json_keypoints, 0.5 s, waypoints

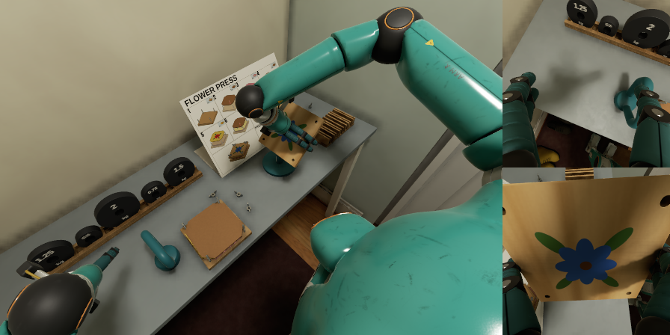R 495 -186 986, 8 -61 -79, -99 -13 1, 126, tips 0 -89 136, 12 88 137, -12 87 138. L 391 430 1002, 51 27 -82, 46 -89 -1, 126, tips 0 75 145, 12 -74 147, -12 -74 147. Base. Camera 99 184 1483, 55 -30 -78, -56 -83 -7
{"right": {"points": [485.8, -113.2, 1080.5, 567.5, -176.4, 985.3, 422.7, -195.9, 986.1], "thumb": [0.0, -89.0, 136.5], "index": [11.5, 87.6, 137.3], "middle": [-11.5, 86.7, 137.9]}, "left": {"points": [330.1, 397.2, 1099.5, 425.0, 364.7, 1001.1, 357.8, 494.4, 1002.0], "thumb": [0.0, 75.1, 145.5], "index": [11.5, -74.1, 146.5], "middle": [-11.5, -74.1, 146.5]}, "base": [0.0, 0.0, 0.000]}

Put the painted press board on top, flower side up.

{"right": {"points": [466.8, -25.1, 1074.6, 545.6, -65.3, 965.6, 401.2, -84.9, 965.8], "thumb": [0.0, -66.6, 146.9], "index": [11.5, 69.0, 145.5], "middle": [-11.5, 68.4, 146.1]}, "left": {"points": [330.1, 397.7, 1100.1, 424.6, 365.1, 1001.4, 357.5, 494.9, 1002.4]}, "base": [-0.6, 0.0, 0.000]}
